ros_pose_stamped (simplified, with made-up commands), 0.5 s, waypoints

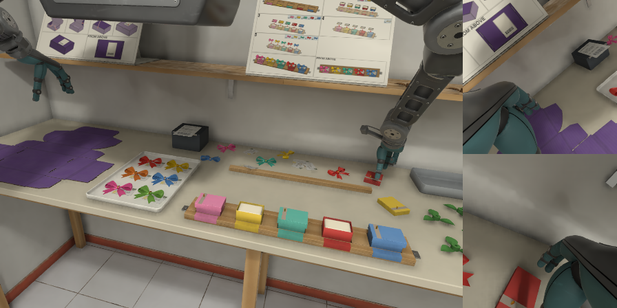R 510 -532 43, 1 0 -100, 97 -23 1, 84, tips 15 -3 125, 24 96 126, 6 96 125, -10 40 66. L 144 475 248, 1 -1 -100, -100 2 -1, 96, tips 15 12 123, 21 -106 124, 4 -106 125, -13 -107 122. Base. Camera -491 -363 476, 85 32 -41, 37 -93 5
right_pose: {position: {x: 0.5102, y: -0.5324, z: 0.0427}, orientation: {x: 0.784, y: 0.621, z: 0.002, w: 0.003}}
right_gripper: {position: 0.0842}
right_thumb: {thumb_x: 0.0146, thumb_y: -0.0029, thumb_z: 0.1245}
right_index: {index_x: 0.0237, index_y: 0.0964, index_z: 0.1257}
right_middle: {middle_x: 0.0064, middle_y: 0.0962, middle_z: 0.1252}
right_ring: {ring_x: -0.0098, ring_y: 0.0404, ring_z: 0.0658}
left_pose: {position: {x: 0.1444, y: 0.4751, z: 0.2483}, orientation: {x: -0.699, y: 0.715, z: -0.006, w: 0.001}}
left_gripper: {position: 0.0960}
left_thumb: {thumb_x: 0.0151, thumb_y: 0.0120, thumb_z: 0.1231}
left_index: {index_x: 0.0211, index_y: -0.1057, index_z: 0.1242}
left_middle: {middle_x: 0.0040, middle_y: -0.1062, middle_z: 0.1253}
left_ring: {ring_x: -0.0126, ring_y: -0.1069, ring_z: 0.1215}
base: {forward: 0.0000, left: 0.0000, turn_left: 0.000}

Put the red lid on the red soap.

right_pose: {position: {x: 0.5120, y: -0.5230, z: 0.0373}, orientation: {x: 0.777, y: 0.629, z: 0.001, w: 0.003}}
right_thumb: {thumb_x: 0.0147, thumb_y: -0.0028, thumb_z: 0.1245}
right_index: {index_x: 0.0237, index_y: 0.0966, index_z: 0.1256}
right_middle: {middle_x: 0.0063, middle_y: 0.0964, middle_z: 0.1252}
right_ring: {ring_x: -0.0098, ring_y: 0.0403, ring_z: 0.0655}
left_pose: {position: {x: 0.1446, y: 0.4751, z: 0.2483}, orientation: {x: -0.700, y: 0.715, z: -0.006, w: 0.001}}
base: {forward: -0.0002, left: 0.0000, turn_left: 0.000}
